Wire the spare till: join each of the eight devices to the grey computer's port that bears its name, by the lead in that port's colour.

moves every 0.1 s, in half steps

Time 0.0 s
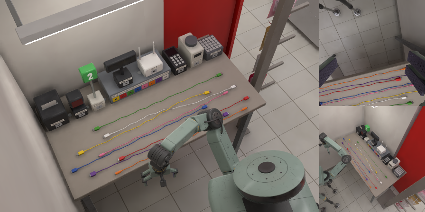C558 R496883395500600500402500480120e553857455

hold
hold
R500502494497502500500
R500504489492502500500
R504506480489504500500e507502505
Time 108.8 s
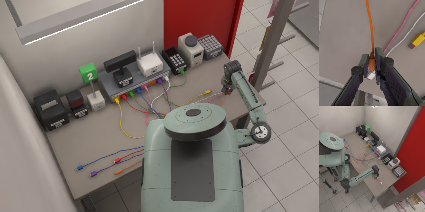C558 R592924541507599510415500552011e617883452

R416488556500462500500
R413488553500460500500
R410490547500462500500e482492574
R401492543501462501500e479492574
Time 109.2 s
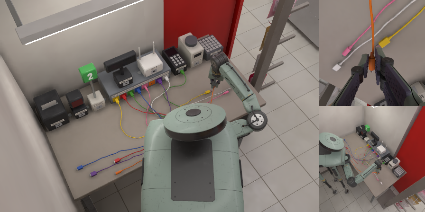C558 R573921552504599511403500526011e613881468

R397496533501464501500e476494571
R389498524501464501500e475498570
R389502513500466500500e472494564
R388504503500470500500e469492561
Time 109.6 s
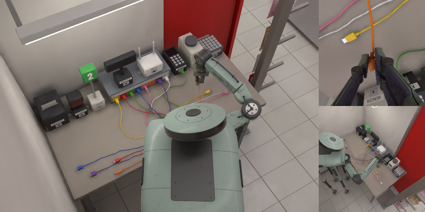C558 R551921557501599512400500501011e608880483

R387508493500472500500e468494557
R387512484501476501500e465494554
R386512480500478503500e463492554
R392512477500480503500
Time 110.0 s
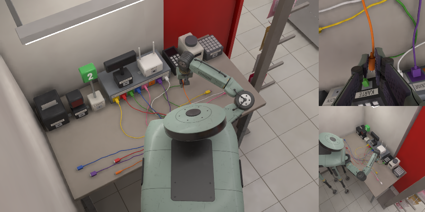C558 R528923555498599512401501483011e600878495

R389512474500478500500
R391514476500478500500e447492560
R392516480500478500500e441492560
R404522496500478503500e441502557
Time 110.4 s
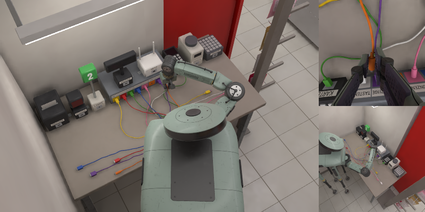C558 R505926550497599512405501468011e589876507

R415528514500476503500e443512556
R439532529499478501500
R462530532500482500500
R484518523501488501500
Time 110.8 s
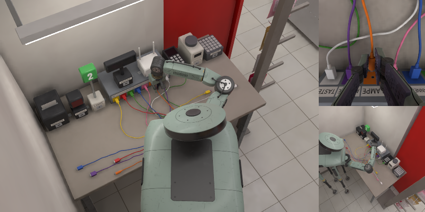C558 R491932554495599510411500454011e579879517

R497506508
hold
hold
R495498510
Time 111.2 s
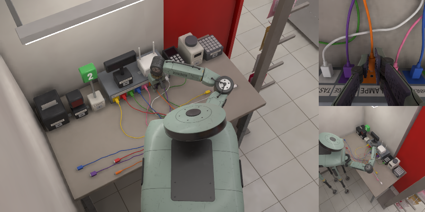C558 R491933555494599511412500452011e579880518

R489498518
R486498524
R486500524
R489500524
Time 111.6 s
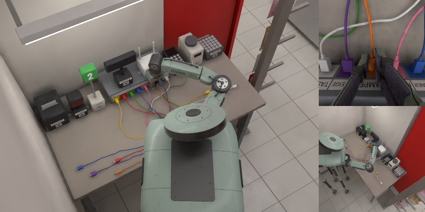C558 R489933559495599510412500452011e576881520

R488500525
R489500524504500502500
R494500517
R497500508
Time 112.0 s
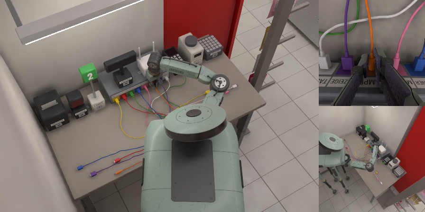C558 R488933560496600508413500451011e574881521

R501500499e513490488
R503500497e510492490
hold
hold
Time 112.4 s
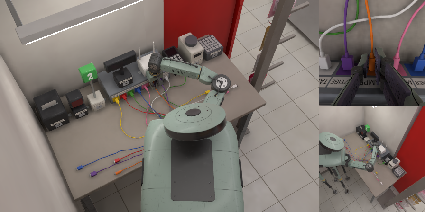C558 R488933560494599511413500451011e575880520

hold
R501498499500500500511
hold
R501500499
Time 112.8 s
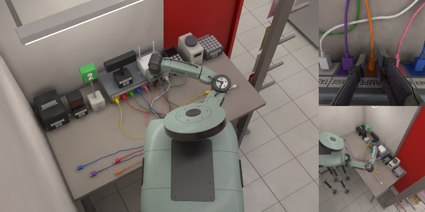C558 R488932560494599511413500451022e575880520

hold
R502490496
R505470490
R514452474500496500500
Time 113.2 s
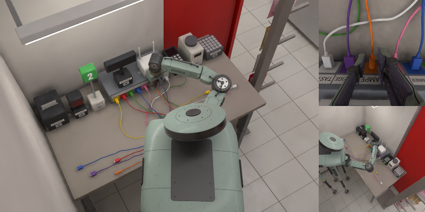C558 R489929558494599511413500451022e576879519

R525442450500486500500
R524446429500476500508e538482465
R509460413500466500500e528486471
R481480409500464500500e507492490
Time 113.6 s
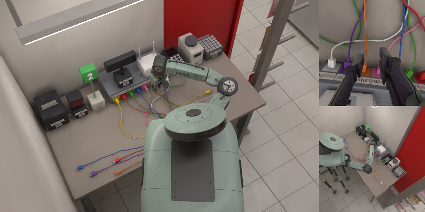C558 R492919543492599510423500436030e582876513

R451494409500464500500e481494512
R431500414500468500500e459492527
R424504418499470501500e446494533
R421504418499470501500e432516550
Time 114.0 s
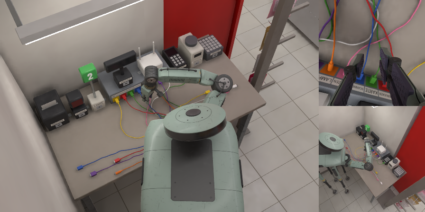C558 R478919525489599509440501420030e576874517

R421504418499470501500e423518552
R421504421499470501500
R421502421500470503500
R422504419500472503500e404502532
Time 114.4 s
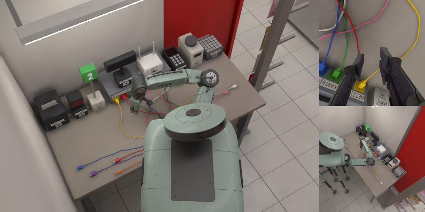C558 R462920508487599507458500409030e559875526

R421504418500470503500e394518536
R421504418500470503500
R421504418500470503500
R421504418500472503500
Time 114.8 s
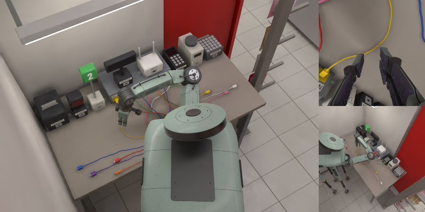C558 R446921491485599504478500402030e536876531

R421504421499472501500e387506501
R422502422499470501500e381522498
R421504418500470503500e382518490
R421504418500472503500e392504477
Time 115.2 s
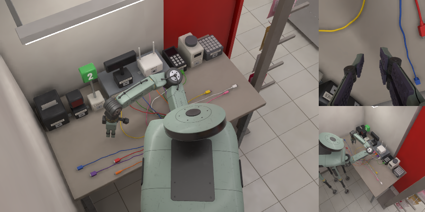C558 R430921474484599501499500400030e512878530

R421504418500470503500e398498469
R421504418500470503500e400500462
R422502419500470503500e404502458
R424504421498472504500e411504454
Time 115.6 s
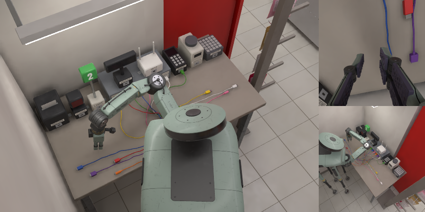C558 R413922457484599497520500402030e490877522

R425508425498472504500e418508453
R430514431498474504500e425512452
R433518434500476503500e431514452
R443522441500478503500e439516455
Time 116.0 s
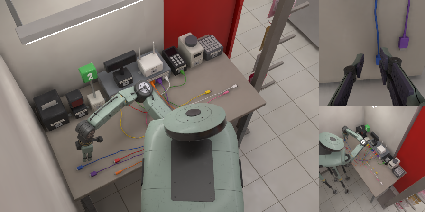C558 R399925442483598493538500407030e474880511

R451522450500482503500e452516463
R469518469499488501500
R485508487
hold
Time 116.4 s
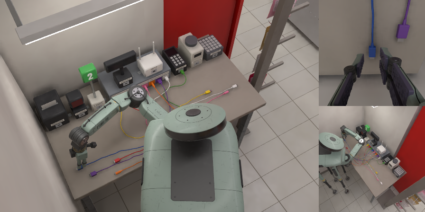C558 R394928436484598492545500410030e466882505

hold
hold
hold
R500512500500500500496
R500526500
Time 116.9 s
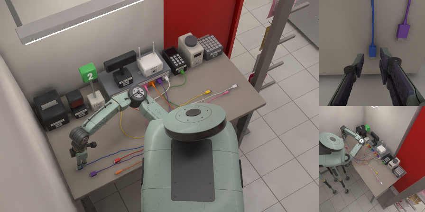C558 R394929437483598492544500410029e466883505

R503538500
R503540500
R503536500
R501528501500500500473e503508506
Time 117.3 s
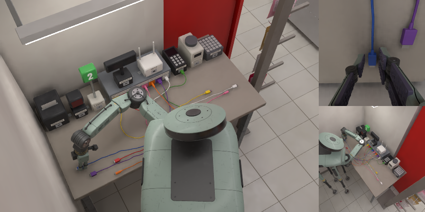C558 R394937437483598492544500410026e466887507

R500516500
R499506499
hold
hold
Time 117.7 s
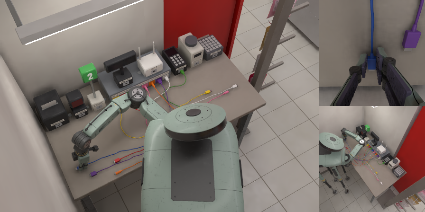C558 R394938437483598492544500410016e466887507

hold
R499498499
R499478499
R499456501500502500500
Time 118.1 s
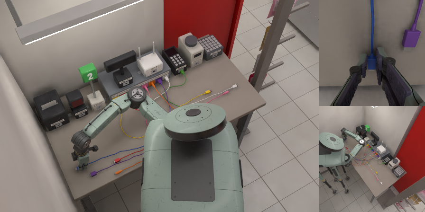C558 R394937436483598492544500410015e466886507

R495438515499512501500
R493436531500522500500e517462501
R488454543500530500500
R487474550500536500500
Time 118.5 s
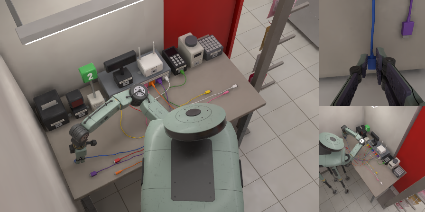C558 R393925442482598494532500405015e469880507

R484488556500540500500
R485490557500540500500
R487490553500538500500
R487488556501538501500e514480503
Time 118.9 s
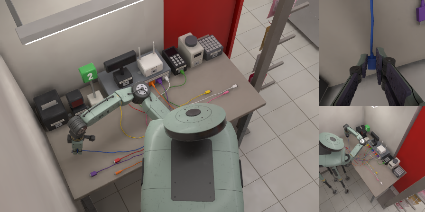C558 R390923453481598499505499400015e471878509

R487488556503538500500e513488505
R488488555500540500500e501510507
R489492553500540500500e501518510
R494496555500538500500e507504507
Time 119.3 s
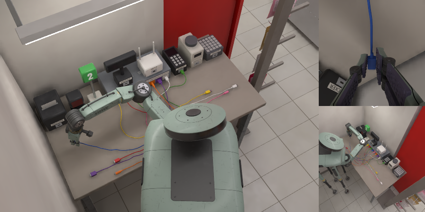C558 R387921464481598504477500403015e473879510

R499498555500538500500e512492508
R502500555500538500500
R508504555501540501500
R513510556503540500500
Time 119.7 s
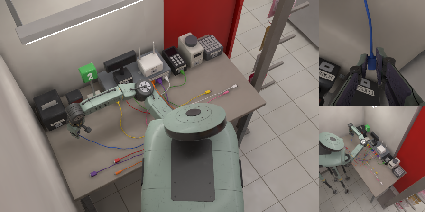C558 R387921476483598509451500413015e476878512

R522514556501538499500
R526518555499538499500
R528524556500538500500e533500524
R526526558500536500500e529498520
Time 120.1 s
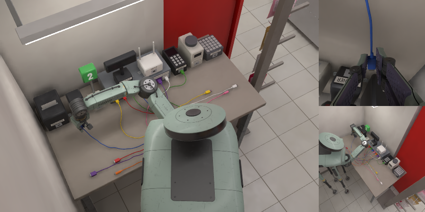C558 R392925488486598514429500430015e481878517

R516528556500534500500
R503532557500532500500
R492534551500528500500
R486530540500520500500
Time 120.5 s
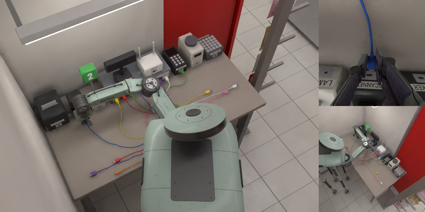C558 R394931499490598516415500448015e484880519

R489518524500512500500
hold
hold
hold
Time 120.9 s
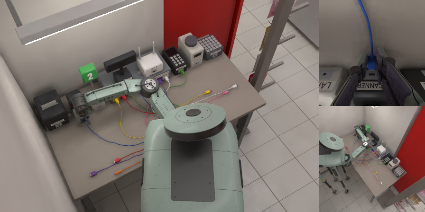C558 R392933502491598517412500452015e483882519

R494500511
R488498519
R488498522
R488500522
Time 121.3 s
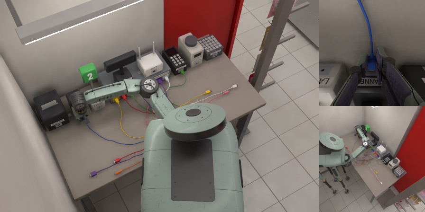C558 R390933505491598516412500452015e482882519

R488500525e497496497
R486500529
hold
hold
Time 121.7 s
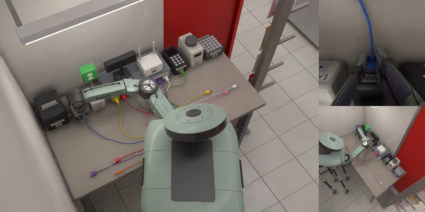C558 R389933506493599514412500452015e481882518

R497502508
R501502499
R503500497
hold
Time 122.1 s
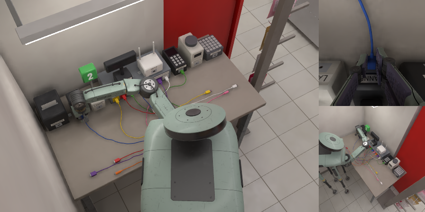C558 R390933506491598517412500452015e482882519

hold
R501500499500500500510
hold
hold
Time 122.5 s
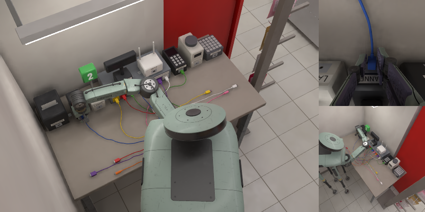C558 R390933506491598517412500452023e482882519

hold
R501496499
R505480493
R508460485
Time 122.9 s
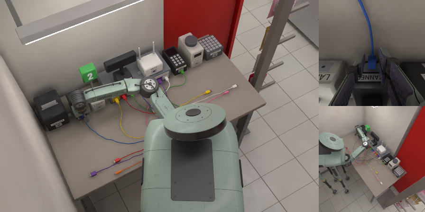C558 R390930505491598517412500452025e483881519

R518446464500492500500
R528446444500482500505e517466495
R539454434500472500500
R542470434501466499500
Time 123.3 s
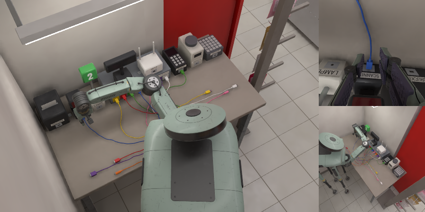C558 R397920494488598515420500440031e486875518

R543486438500462497500
R540496446499462499500
R541502453499462499500e525502515
R541504456499462499500e525502515
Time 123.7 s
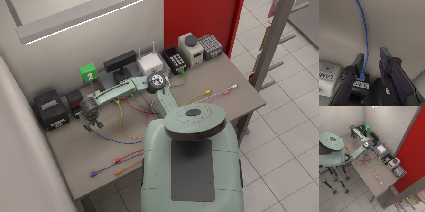C558 R405919483485598512439500421030e491875521

R541506456499462499500
R543506458499462499500
R543506458500462500500
R541504459500464500500
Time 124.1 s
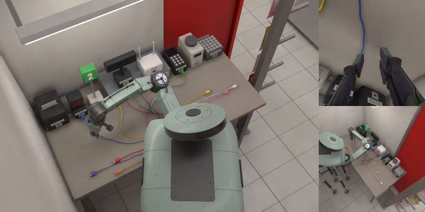C558 R414920474482598508463500407030e495877524

R541506456499462499500
R541506459499462499500
R541504459499464499500e510510507
R541504456500464500500e508508506
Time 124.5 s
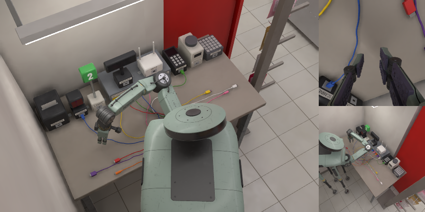C558 R423921466481598502489500401030e497880526

R541504456500464500500e505510506
R541508459499464499500e503516506
R540508460499464499500
R538510462500464500500
